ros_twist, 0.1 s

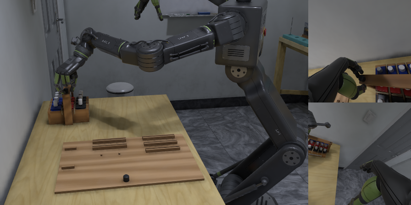R 424 52 385, 0 0 -100, 100 0 0, 96, tips 15 -12 123, 21 106 124, 4 106 125, -13 107 122, -28 104 102. L 612 448 151, 2 3 -100, -48 -88 -4, 26, tips 15 -27 124, 24 -71 126, 8 -65 124, -10 -41 61, -21 -39 55. Base. Camera -166 1525 611, 33 -87 -37, -93 -36 0

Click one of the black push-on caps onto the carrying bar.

right_twist: {linear: {x: 0.000, y: 0.000, z: 0.000}, angular: {x: 0.00, y: 0.00, z: 0.00}}
right_gripper: {position: 0.096}
right_thumb: {thumb_x: 0.000, thumb_y: 0.000, thumb_z: 0.000}
right_index: {index_x: 0.000, index_y: 0.000, index_z: 0.000}
right_middle: {middle_x: 0.000, middle_y: 0.000, middle_z: 0.000}
right_ring: {ring_x: 0.000, ring_y: 0.000, ring_z: 0.000}
right_little: {little_x: 0.000, little_y: 0.000, little_z: 0.000}
left_twist: {linear: {x: 0.000, y: 0.000, z: 0.000}, angular: {x: 0.00, y: 0.00, z: 0.00}}
left_gripper: {position: 0.027}
left_thumb: {thumb_x: 0.000, thumb_y: 0.000, thumb_z: 0.000}
left_index: {index_x: 0.000, index_y: 0.000, index_z: 0.000}
left_middle: {middle_x: 0.011, middle_y: 0.014, middle_z: 0.003}
left_ring: {ring_x: 0.000, ring_y: 0.004, ring_z: 0.019}
left_little: {little_x: 0.005, little_y: -0.002, little_z: 0.012}
cmd_vel: {linear: {x: 0.000, y: 0.000}, angular: {z: 0.00}}
